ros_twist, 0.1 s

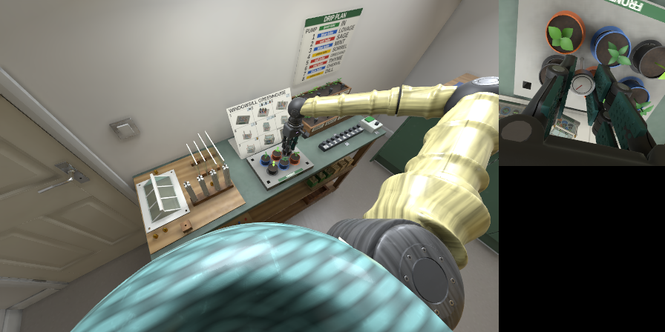R 608 -489 990, 0 0 -100, -6 100 0, 24. Base. Head -25 53. Camera 117 -33 1665, 54 -25 -80, -42 -91 0

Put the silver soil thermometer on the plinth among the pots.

twist: {linear: {x: -0.005, y: -0.002, z: -0.051}, angular: {x: 0.00, y: 0.00, z: 0.00}}
gripper: {position: 0.014}
cmd_vel: {linear: {x: 0.000, y: 0.000}, angular: {z: 0.00}}
head: {pan: 0.00, tilt: 0.00}
